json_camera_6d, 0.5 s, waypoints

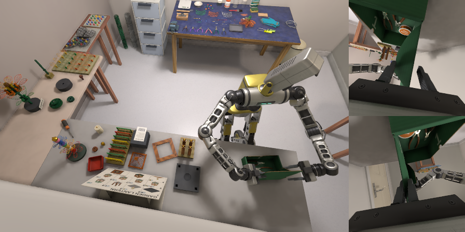R 532 353 1004, 91 16 37, -5 -86 50, 7. L 681 345 1007, -90 26 36, 5 86 -50, 56. Base. Camera 1232, -2 -50 -86
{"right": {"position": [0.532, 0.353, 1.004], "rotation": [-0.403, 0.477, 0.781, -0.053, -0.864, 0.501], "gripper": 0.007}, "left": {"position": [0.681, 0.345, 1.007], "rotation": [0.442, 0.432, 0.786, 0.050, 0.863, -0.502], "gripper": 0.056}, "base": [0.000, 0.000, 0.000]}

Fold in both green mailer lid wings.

{"right": {"position": [0.533, 0.353, 1.004], "rotation": [-0.400, 0.480, 0.781, -0.052, -0.863, 0.503], "gripper": 0.005}, "left": {"position": [0.679, 0.346, 1.007], "rotation": [0.441, 0.431, 0.787, 0.054, 0.863, -0.503], "gripper": 0.039}, "base": [0.000, 0.000, 0.000]}
